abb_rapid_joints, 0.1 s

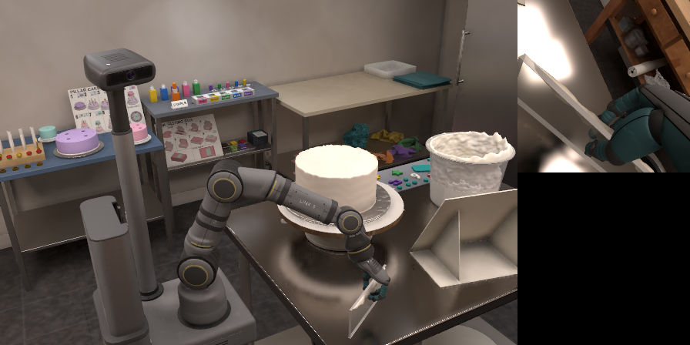R joints 29 13 -2 102 -20 43 45, 435 -258 63, -8 16 -98, 43 -88 -18, 1, tips 11 26 105, 18 38 101, 3 40 101. Torso joints 484. Base. Camera -232 -1076 895, 37 83 -42, 90 -42 -4
MoveAbsJ [29.2,13.3,-2.1,102.5,-20.3,43.0,45.0], vmax, fine, tool0;
g_MoveTo 0.5;
Set_thumb [10.7,26.2,105.0];
Set_index [18.3,38.4,100.5];
Set_middle [2.7,40.3,101.3];
Set_torso [483.9];
Set_base [0.0,0.0,0.0];

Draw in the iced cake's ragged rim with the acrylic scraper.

MoveAbsJ [29.2,12.3,-2.0,101.3,-19.7,45.0,44.2], vmax, fine, tool0;
g_MoveTo 0.0;
Set_thumb [10.9,41.2,100.7];
Set_index [16.2,30.2,95.5];
Set_middle [3.8,35.5,98.1];
Set_base [0.1,-0.1,0.0];
